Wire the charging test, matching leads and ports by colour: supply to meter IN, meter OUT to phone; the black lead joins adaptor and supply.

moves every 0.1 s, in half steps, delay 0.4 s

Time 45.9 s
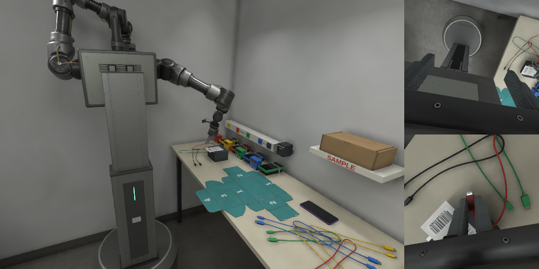C519 R514637610469595507523500597011e532546550 L382505591500600500591500542110e328418548

R553500512500600500500
R551498512500600498500
R549494509500600498500
R549490508500602498500
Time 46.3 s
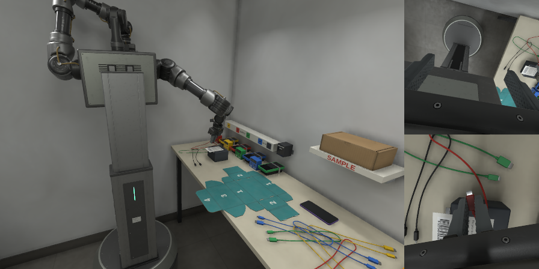C519 R523637613481595525579500561011e525554539 L382505591500600500591500542110e328418548

R550488506500602500500
R549486508500600500500
R550484506500600500500
R551490508500594498500
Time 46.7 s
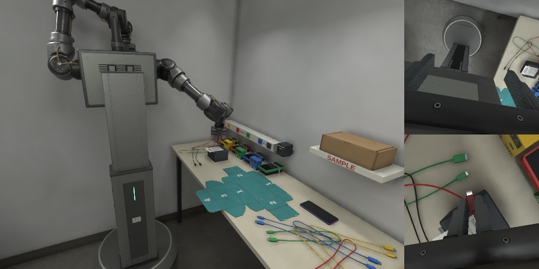C519 R533637615501595531600500497011e519560535 L382505591500600500591500542110e328418548

R555504510500580498500
R551526512500556500500
R541550511500530500500e500512534
R525566509
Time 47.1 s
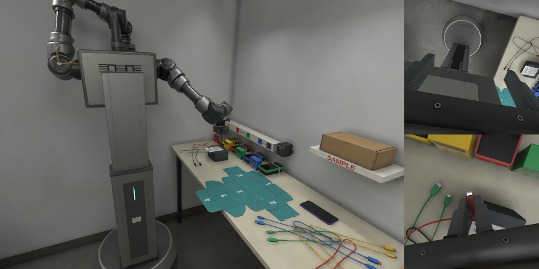C519 R543634616520595524576500435011e517564539 L382505591500600500591500542110e328418548

R512574503
R502566500
R498550500
R498528500
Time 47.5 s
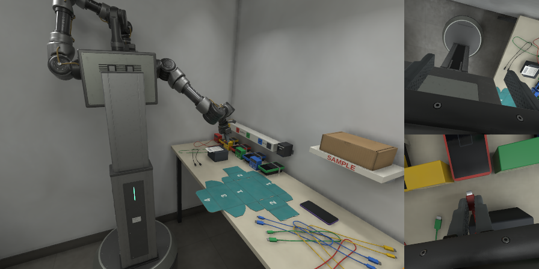C519 R553638619528595513543500410011e518567549 L382505591500600500591500542110e328418548

R498512498500500500500
hold
R500500500
hold
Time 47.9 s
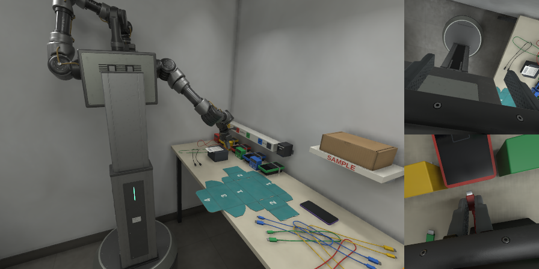C519 R554651619529595513542500409011e516571550 L382505591500600500591500542110e328418548

hold
hold
hold
hold
